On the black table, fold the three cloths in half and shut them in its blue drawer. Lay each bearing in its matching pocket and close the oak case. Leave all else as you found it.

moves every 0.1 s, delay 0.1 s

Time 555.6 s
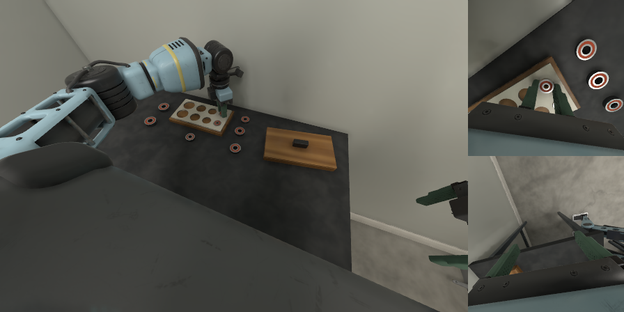C558 R602588257500600500460500408110e635526188 L489611371500600500541500409029e430553322 E523557

hold
hold
L500500500500500500510
L500500500500500500506
hold
hold
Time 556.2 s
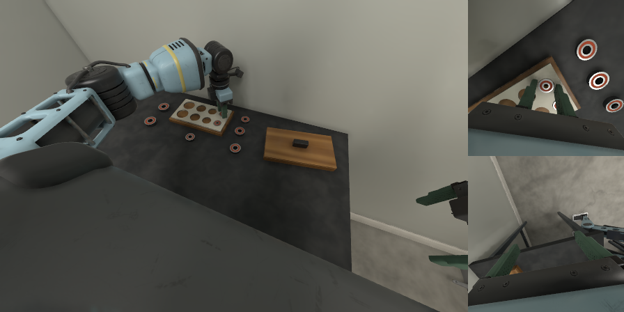C558 R602588257500600500460500408110e635526188 L489611371500600500541500409035e430554322 E523557

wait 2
L501496500
L501491500
L502489500
L503490499500500500504e501493501
L512493497e509493502
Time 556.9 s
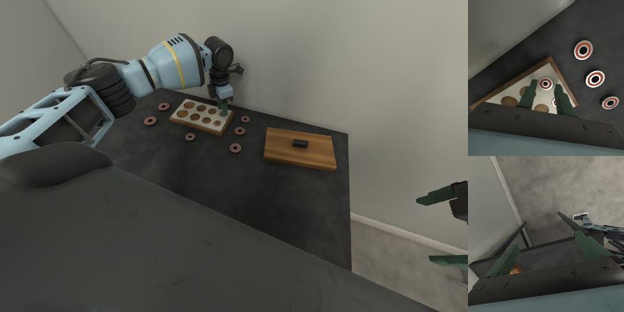C558 R602588257500600500460500408110e635526188 L489608371500600500541500409035e430552322 E523557

L521496496500500500505
L532498494
L538498493500500500504
L537499493
L529500495
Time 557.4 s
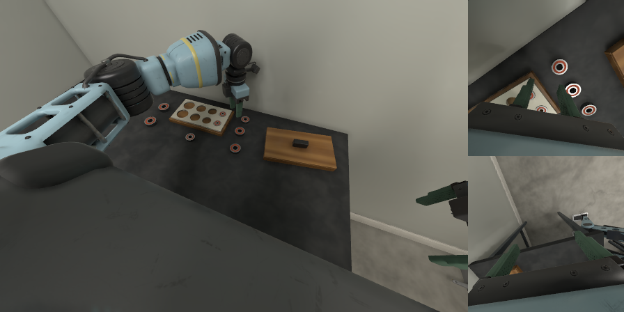C558 R602589257500600500460500408110e635526188 L504606368500600500541500409046e441551323 E523557

L518503497
L509506498
L504509499
L503509499
L502505500
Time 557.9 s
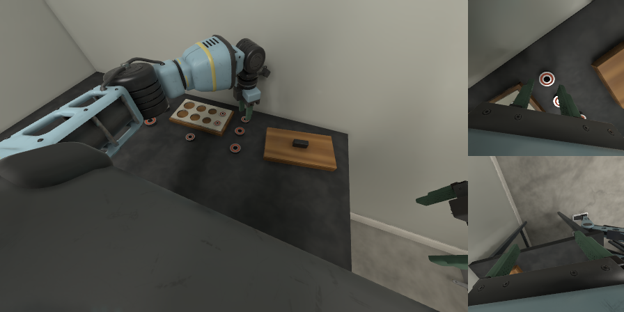C558 R602589257500600500460500408110e635526188 L512609367500600500541500409046e449552322 E523557

hold
hold
hold
L500504500
L500508500
L500511500
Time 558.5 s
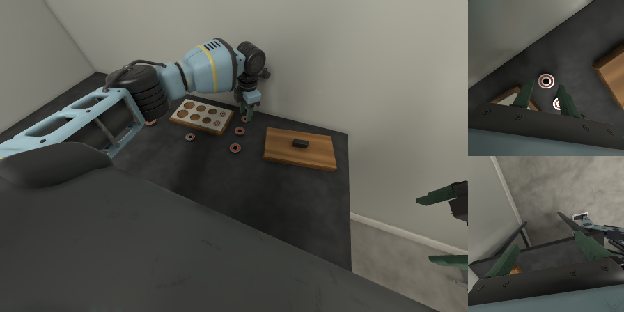C558 R602589257500600500460500408110e635526188 L512610367500600500541500409046e450553321 E523557

L500512500500500500497
L500510500
L501507500
hold
hold
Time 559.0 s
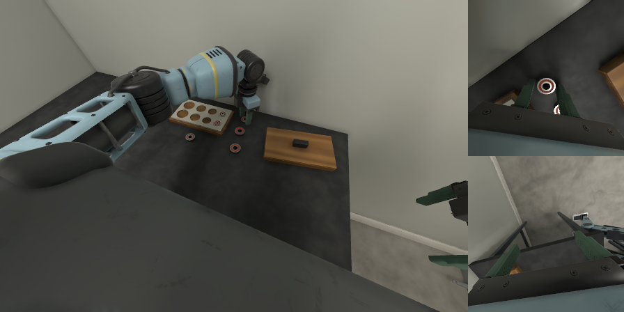C558 R602589257500600500460500408110e635526188 L512615367500600500541500409043e451556321 E523557

L500500500500500500495
hold
L500500500500500500495
hold
L500500500500500500495
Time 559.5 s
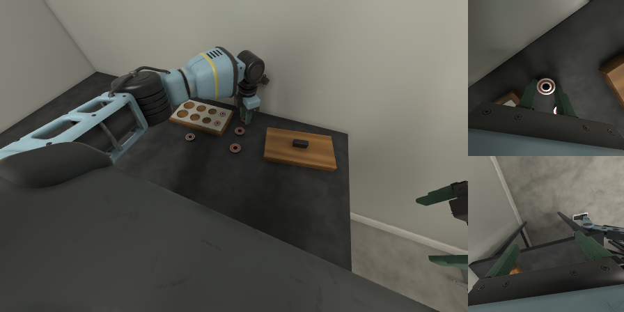C558 R602589257500600500460500408110e635526188 L512615367500600500541500409034e451556321 E523557

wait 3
L499495500
L499489500
L499484501e496488502
L498483501
L497484501
L496489501
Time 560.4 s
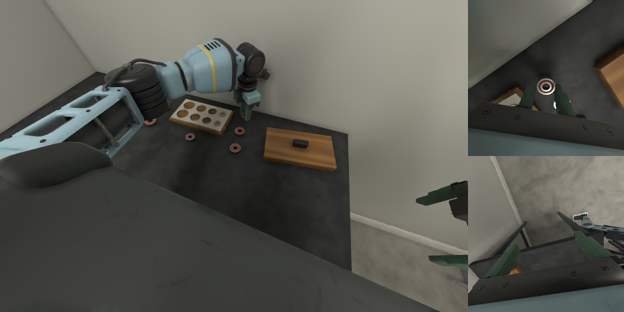C558 R602589257500600500460500408110e635526188 L512609367500600501541501409034e450552322 E523557

L491493503
L485496504
L476498505
L469499507
L464499509
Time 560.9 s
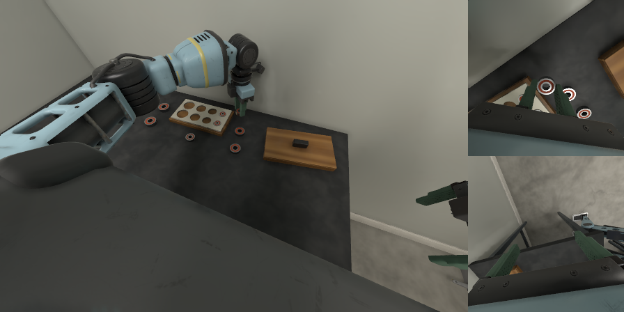C558 R602589257500600500460500408110e635526188 L505606369500600500541501409034e443551323 E523557

L462499509
L463499509
L466499509
L472499507e480496498
L479500505
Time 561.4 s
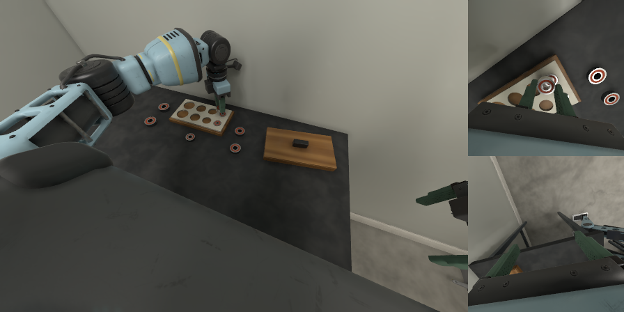C558 R602589257500600500460500408110e635526188 L485605374500600500541500409034e428551322 E523557

L487501503
L493504501
L495505501
L497505501
L498503501
